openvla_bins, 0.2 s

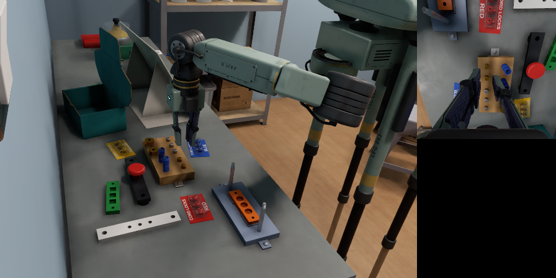R -64 -3 942, -6 85 52, -92 14 -35, 22. Base. Camera 611, 7 -86 -51

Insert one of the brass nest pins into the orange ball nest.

128 130 130 128 128 128 46 128 128 128
